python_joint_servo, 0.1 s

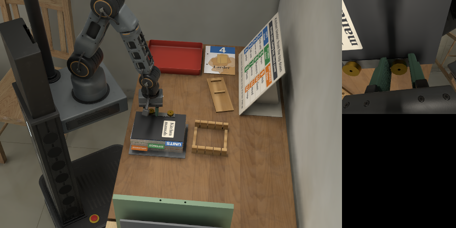R joints 45 17 145 0 19 -107, 246 -188 96, 0 0 -100, -89 46 0, 34. Torso joints 519. Base. Camera -314 -1380 1464, 33 60 -73, 88 -48 0
arm.servo_j([0.789, 0.294, 2.527, -0.007, 0.324, -1.875])
arm.gripper.move(0.034)
torso.move(0.519)
base.move(0.000, 0.000, 0.000)

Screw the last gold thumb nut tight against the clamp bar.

arm.servo_j([0.788, 0.294, 2.528, -0.012, 0.322, -2.394])
